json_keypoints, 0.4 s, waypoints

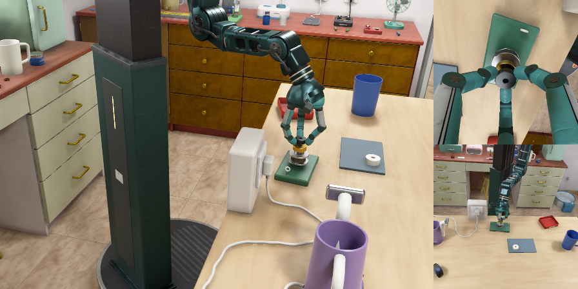R 148 -419 100, 0 -1 -100, -28 96 -1, 27, tips 0 -22 153, 19 11 153, -18 11 153. Base. Camera -716 -1134 638, 56 69 -46, 78 -62 2
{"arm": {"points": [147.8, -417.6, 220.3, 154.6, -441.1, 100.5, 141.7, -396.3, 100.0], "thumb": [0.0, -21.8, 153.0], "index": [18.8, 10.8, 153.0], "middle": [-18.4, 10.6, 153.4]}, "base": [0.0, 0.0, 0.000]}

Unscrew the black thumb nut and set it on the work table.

{"arm": {"points": [147.6, -418.3, 218.7, 155.2, -431.3, 98.8, 140.7, -405.4, 98.7], "thumb": [0.0, -13.2, 148.5], "index": [6.5, 3.7, 146.7], "middle": [-5.2, 3.5, 146.2]}}
